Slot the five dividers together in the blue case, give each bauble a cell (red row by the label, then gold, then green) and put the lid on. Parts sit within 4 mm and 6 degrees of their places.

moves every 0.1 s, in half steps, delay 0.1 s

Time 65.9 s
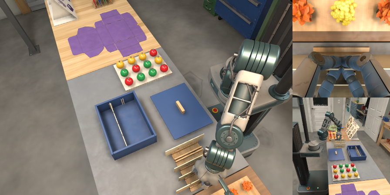C554 R545713306500600500407500537004t500489656i511500657m500512657r488500656e568599355

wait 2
R500472500
R498440502
R495412505
R486402512500498500500
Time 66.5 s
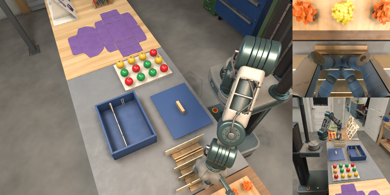C554 R545707306500600500407500537004t500489656i511500657m500512657r488500656e569597358

R466414528502486500500
R448440546502474498500
R439470555502466498500
R437488557500464500500
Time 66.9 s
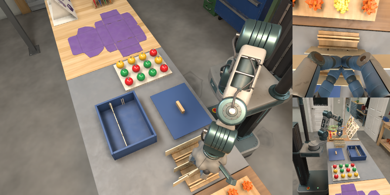C554 R539690312500600500404500528004t500489656i511500657m500512657r488500656e570593369

R439498555500462500500
R439500555502462500500
R437500555502460500500
R439500555500460500500
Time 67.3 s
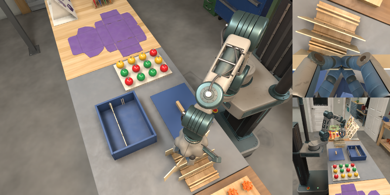C554 R526688324500600500400500500004t500489656i511500657m500512657r488500656e564592377

R439500557500462500500
R439500557500462500500
R439500555502462500500
R439500553502462500500
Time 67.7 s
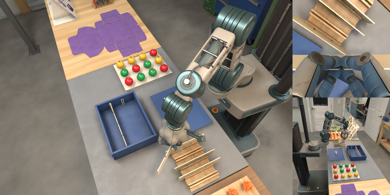C554 R513688336500600500404500472004t500489656i511500657m500512657r488500656e558592383

R439500553500462500500
R439500555500462500500
R439500557500462500500
R439500555500460502500
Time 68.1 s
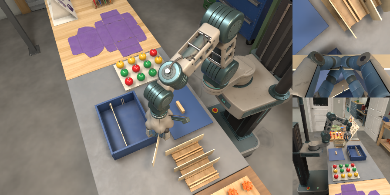C554 R500689348500600500416500446004t500489656i511500657m500512657r488500656e550592389

R439500555500460502500
R439500555500462500500
R439504555500462500500
R439508555500462500500
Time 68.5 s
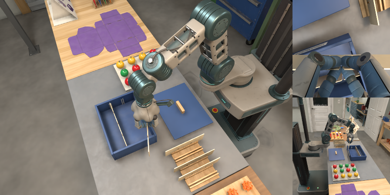C554 R487689359500600500435500424004t500489656i511500657m500512657r488500656e543594394

R437512557502462502500
R434514559502466502500
R443514552500478500500
R455512541
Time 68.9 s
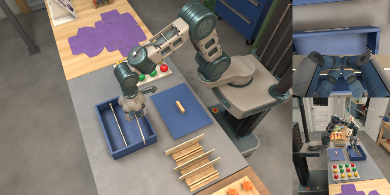C554 R473691372500600500458500409004t500489656i511500657m500512657r488500656e533597399

R475508523500498502500
hold
hold
hold
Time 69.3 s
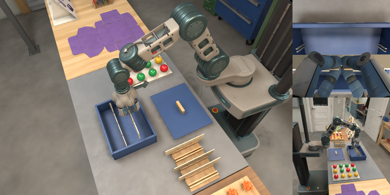C554 R467693378500600500462500408004t500489656i511500657m500512657r488500656e529599402

hold
hold
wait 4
R500502500498498498500
R500506500496498498500t500512493i476500484
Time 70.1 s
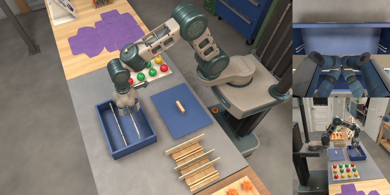C554 R467693377500600500462500408004t500489656i511500657m500512657r488500656e529599401

R500510500
R500510500
R500510500
R500512500
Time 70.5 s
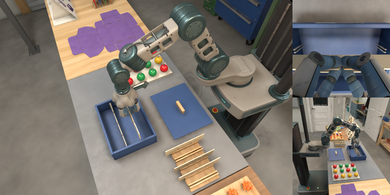C554 R467694377501600499462499407004t500489656i511500657m500512657r488500656e528599402

R500512500
R500512500
R500512500
R500512500
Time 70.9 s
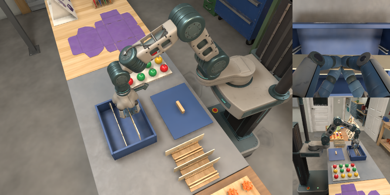C554 R467697377501600498462499407004t500489656i511500657m500512657r488500656e527600402

R500512500
R500512500
R500512500
R500498500
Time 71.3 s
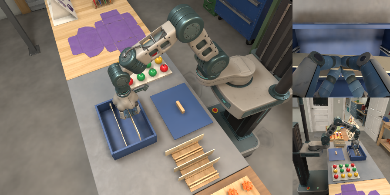C554 R467699377501600498462499407004t500489656i511500657m500512656r488500656e526601401

hold
hold
hold
hold
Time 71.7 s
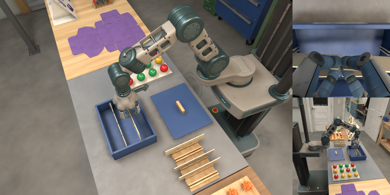C554 R467699377501600498462499407004t500489656i511500657m500512656r488500656e526601402

hold
R500488500
R500476500
R500472500
R500474500
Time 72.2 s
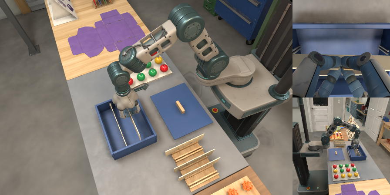C554 R467697377501600498462499407004t500489656i511500657m500512657r488500656e527600402

R500484500
R500494500
hold
hold
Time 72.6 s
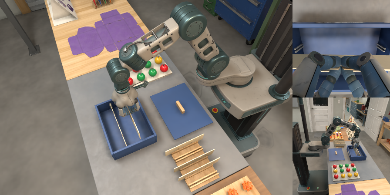C554 R467693377501600498462499407004t500489656i511500657m500512657r488500656e528599402

hold
R500502500504500500500t500512494m500478487r521500486
R500504500508500501500
R500506498
R500510498502500502500
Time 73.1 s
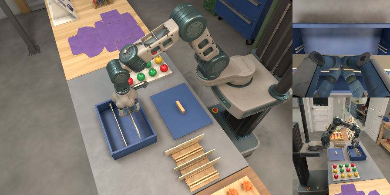C554 R467694377501600501462501407004t500489656i511500657m500512657r488500656e528599401

R500512502
R500512500
R500510500
R500510500
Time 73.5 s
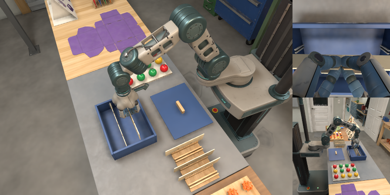C554 R467696377500600502462502407004t500489656i511500657m500512657r488500656e528600400

R500512500
R500512500
R500512500
R500510500
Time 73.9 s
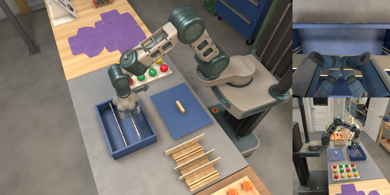C554 R467699377500600502462502407004t500489656i511500657m500512657r488500656e527601400

R500510500
R500512500
R500512500
R500510500
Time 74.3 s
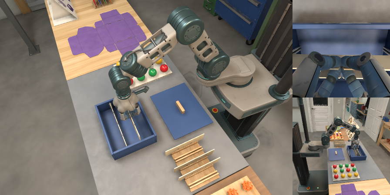C554 R467701377500600502462502407004t500489656i511500657m500512657r488500656e526601399

R502506500
hold
hold
hold
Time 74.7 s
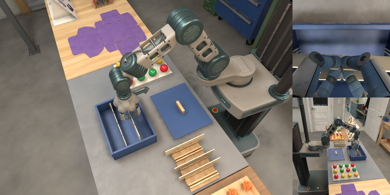C554 R467702378500600502462501407004t500489656i511500657m500512657r488500656e526601400

R502502500500498500500
R504502500500496500500
hold
hold
hold
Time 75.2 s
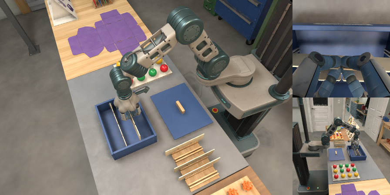C554 R468702378500600501463501407004t500489657i511500657m500512657r488500656e526601400

R502484498
R502470498
R500474500
hold
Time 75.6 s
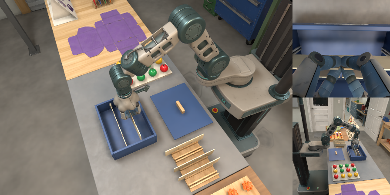C554 R468699377500600501464501407004t500489656i511500657m500512657r488500656e527600400

hold
hold
hold
R498502500502500496500
R496504498505502495500
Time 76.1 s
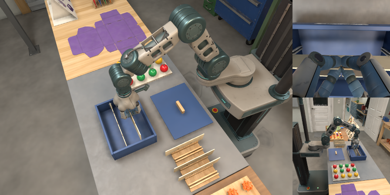C554 R468698377500600502464501407004t500489656i511500657m500512657r488500656e528600400

R496508498
R498510498
R500510500
R500510500
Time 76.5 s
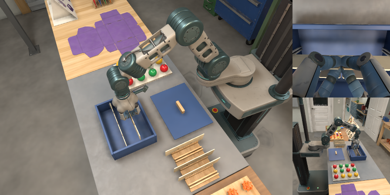C554 R467700377502600504463504407004t500489656i511500657m500512657r488500656e525602399

R500512500
R500510502
R500506502
R500502500
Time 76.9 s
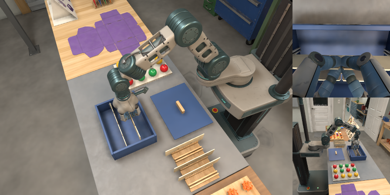C554 R467702377502600504463504407004t500489656i511500657m500512657r488500656e525602398

hold
hold
R500514500
R500530500
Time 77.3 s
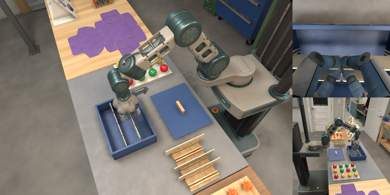C554 R467703377502600504463504407004t500489656i511500657m500512657r488500656e524602398

R500538500
R500538500
R502534500
R500528500
